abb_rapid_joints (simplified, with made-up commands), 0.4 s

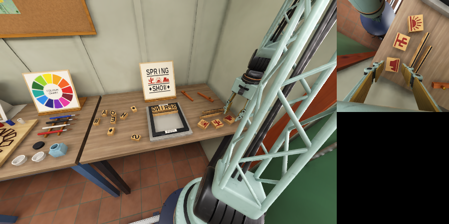R joints 59 19 129 1 33 26, 313 -458 68, 1 1 -100, 100 7 1, 68. Torso joints 9. Base. Head -29 43. Camera 53 169 584, 64 -36 -68, -49 -87 0
MoveAbsJ [58.8,18.7,128.9,1.2,32.8,26.2], v10, fine, tool0;
g_MoveTo 67.9;
Set_torso [9.5];
Set_base [0.0,0.0,0.0];
Set_head [-29.5,43.0];

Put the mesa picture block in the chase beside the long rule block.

MoveAbsJ [58.3,19.2,129.5,-0.4,31.3,28.2], v30, fine, tool0;
Set_base [0.0,0.1,0.0];
Set_head [-29.3,43.0];
